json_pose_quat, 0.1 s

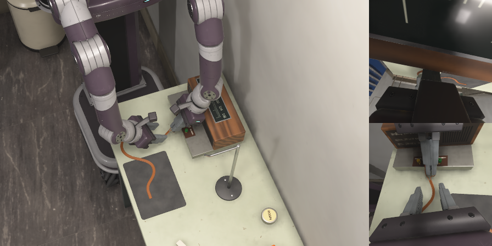R 442 -32 45, -11 67 -73, 99 14 -1, 40. L 444 31 42, -7 -46 -88, 100 -7 -4, 3. Camera 1291 -375 1782, -43 22 -88, 41 91 3
{"right": {"position": [0.442, -0.032, 0.045], "rotation": [0.281, -0.611, -0.702, -0.236], "gripper": 0.040}, "left": {"position": [0.444, 0.031, 0.042], "rotation": [0.148, 0.707, 0.665, -0.189], "gripper": 0.003}}

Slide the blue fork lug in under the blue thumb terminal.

{"left": {"position": [0.444, 0.033, 0.042], "rotation": [0.147, 0.707, 0.666, -0.186], "gripper": 0.000}}
